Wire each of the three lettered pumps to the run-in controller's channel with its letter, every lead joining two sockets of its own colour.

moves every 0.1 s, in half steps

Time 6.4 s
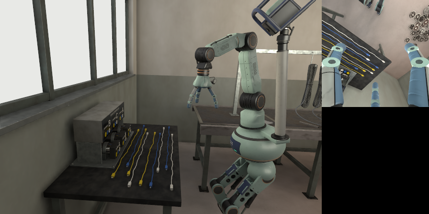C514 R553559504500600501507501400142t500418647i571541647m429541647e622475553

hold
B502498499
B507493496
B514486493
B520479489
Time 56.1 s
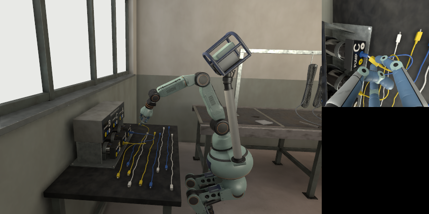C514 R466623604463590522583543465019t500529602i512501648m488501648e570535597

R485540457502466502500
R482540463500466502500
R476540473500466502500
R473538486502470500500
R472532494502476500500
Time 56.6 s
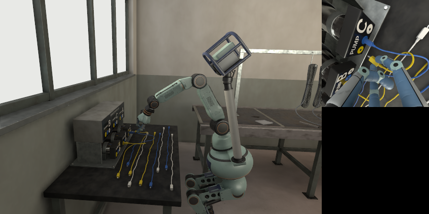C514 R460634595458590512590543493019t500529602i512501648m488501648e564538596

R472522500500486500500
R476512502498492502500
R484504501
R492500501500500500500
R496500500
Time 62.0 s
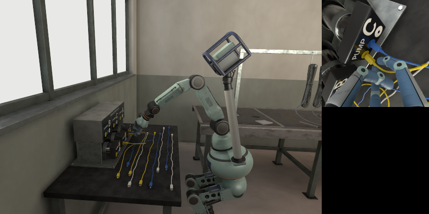C514 R454639595445583510583556497017t500529602i509505646m491505646e562540596

Ri495497498m507496497
Ri492495496m510494495
Ri488494493m514493492
Ri485493491m516492490
Ri484494490m516493489
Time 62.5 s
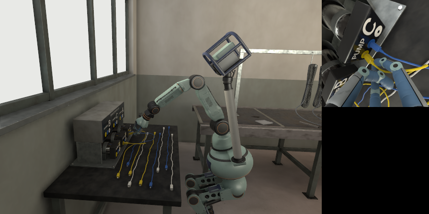C514 R454639595445583510583556497009t500529602i505501645m496501644e562540596

Ri494499497m505498497
Ri497501499m502501499
Ri498502499m501501499
Ri497501499m502501500
Ri506505502m494504502
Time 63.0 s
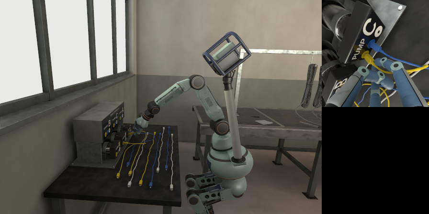C514 R454639595445583510583556497012t500529602i506502645m495503645e562540596

Ri510507502m489507502
Rm486507501
Rm490505501
Ri503502500m496502500
hold
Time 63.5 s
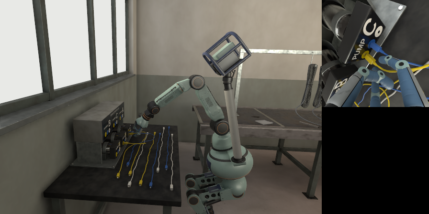C514 R454639595445583510583556497029t500529602i516509647m482510646e562540596

Rm501499500
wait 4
R502500502
R502498502498498502500
hold
R500500502
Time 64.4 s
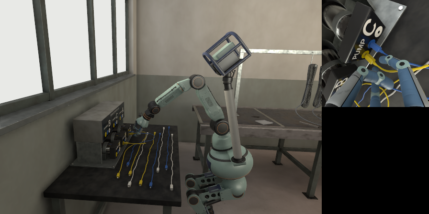C514 R455639595444582509583556497029t500529602i516509647m483509646e562540597

hold
hold
hold
Ri492495500m508495500
Ri487493498m513493498
Ri488493497
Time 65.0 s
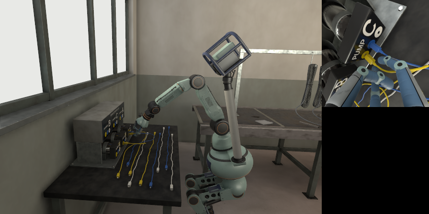C514 R454639596444582509583556497020t500529602i511506647m489506647e562540597

Ri493496497
Ri494497497m508496497
Ri491496495m511495494
Ri488495493m514493492
Ri485494491m516493490
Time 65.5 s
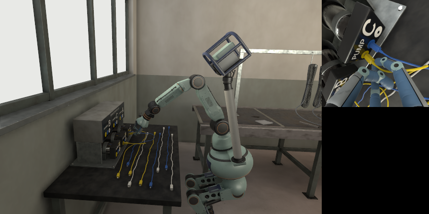C514 R455639595444582509583556497010t500529602i505502644m496502644e562540597

Ri489497494m511495493
Ri495500498m504499498
Ri497501499m501501499
Ri497502500m501501500
Ri497501499
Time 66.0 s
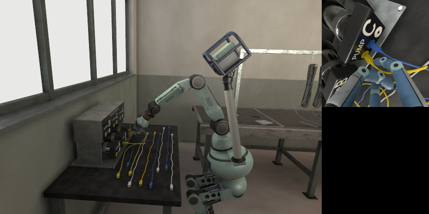C514 R455639596444582509583556497012t500529602i507502645m494502645e563539597

hold
Rm502499499
hold
R496502498
R492504497
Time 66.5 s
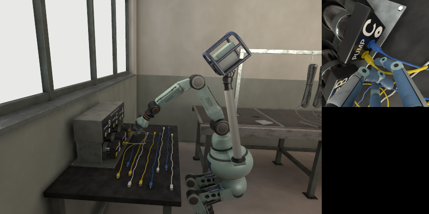C514 R454639595444582509583556497012t500529602i507503645m494503645e562540597

R488506497
R484504499m504497497
R478500499500500500500i494496497m506493496
R476498500i491492495m507489494
R474498498i489487492m508483492
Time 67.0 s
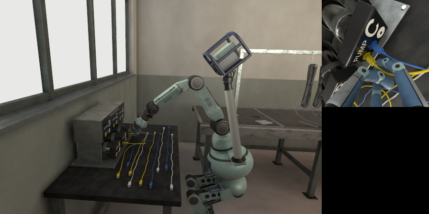C514 R452640595445583510583555497017t500529602i507508646m495509646e560541596

R474498500i486482488m509478489
R480496499500500498500i485478485m511474486
R484494499500500494500i486475484m511473485
R486494499499498488500
R488492499499498486500
